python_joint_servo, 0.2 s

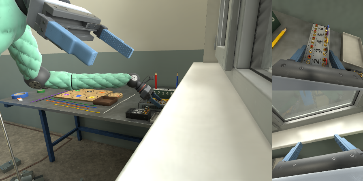R joints 10 2 -61 131 -42 -104 -133, 498 118 359, 83 -9 -56, -10 -99 0, 110. L joints -24 25 36 93 66 -45 135, 482 765 36, 77 1 -64, 1 -100 0, 75. Torso joints 920. Camera 614 -126 367, -28 92 -27, 96 28 -4
right.servo_j([0.182, 0.040, -1.072, 2.290, -0.740, -1.814, -2.324])
right.gripper.move(0.110)
left.servo_j([-0.415, 0.433, 0.623, 1.619, 1.150, -0.787, 2.361])
left.gripper.move(0.075)
torso.move(0.920)

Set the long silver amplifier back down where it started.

right.servo_j([0.182, 0.040, -1.072, 2.291, -0.740, -1.814, -2.325])
left.servo_j([-0.414, 0.433, 0.622, 1.618, 1.150, -0.787, 2.360])
left.gripper.move(0.095)
